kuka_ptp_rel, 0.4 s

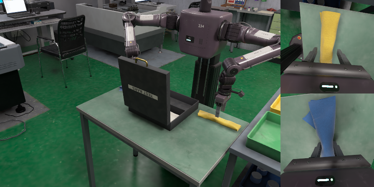R joints 92 57 -123 107 -60 -8 48, 408 -277 15, -1 0 -100, -100 1 1, 39. L joints 106 79 -130 126 -68 -11 47, 328 321 65, 0 0 -100, 100 5 0, 68. Torso joints 707. Base. Camera 1467 732 797, -65 -58 -48, -67 74 1

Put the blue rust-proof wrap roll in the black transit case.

R: PTP_REL {A1 1.07, A2 0.07, A3 0.69, A4 0.20, A5 -2.20, A6 1.81, A7 0.40}
R: GRIP(30.9)
